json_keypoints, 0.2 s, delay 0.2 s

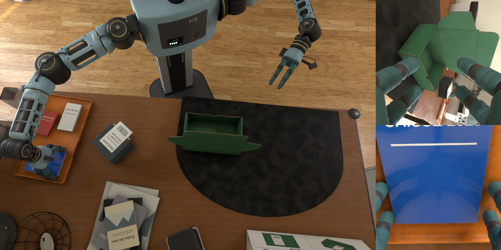R 376 -677 21, 0 0 -100, -86 51 0, 106, tips 19 -61 131, 19 61 131, -19 61 131, -19 -61 131. L 436 259 191, 53 -76 -38, 22 -31 93, 39, tips 19 28 131, 19 -28 131, -19 -28 131, -19 28 131. Base. Camera 752 -207 980, -33 10 -94, 35 94 -2
{"right": {"points": [376.1, -676.8, 140.9, 429.8, -709.2, 20.7, 321.6, -644.2, 21.1], "thumb": [18.8, -61.4, 131.4], "index": [18.6, 61.0, 131.2], "middle": [-18.6, 61.3, 131.1], "ring": [-18.6, -61.5, 131.2]}, "left": {"points": [372.1, 350.1, 235.9, 442.5, 250.1, 218.1, 429.5, 268.4, 163.1], "thumb": [18.8, 27.6, 131.4], "index": [18.6, -27.9, 130.9], "middle": [-18.6, -27.7, 130.8], "ring": [-18.6, 27.6, 131.1]}, "base": [0.0, 0.0, 0.000]}

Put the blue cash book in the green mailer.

{"right": {"points": [376.3, -676.2, 139.0, 427.7, -707.1, 18.9, 324.8, -645.3, 19.0], "thumb": [18.8, -57.4, 131.3], "index": [18.6, 56.0, 131.2], "middle": [-18.6, 56.3, 131.1], "ring": [-18.6, -56.5, 131.2]}, "left": {"points": [372.1, 350.1, 235.9, 442.6, 250.1, 218.0, 429.6, 268.4, 163.1], "thumb": [18.8, 27.9, 130.9], "index": [18.6, -27.9, 131.0], "middle": [-18.6, -27.9, 130.6], "ring": [-18.6, 27.9, 131.2]}, "base": [0.1, 0.0, 0.000]}
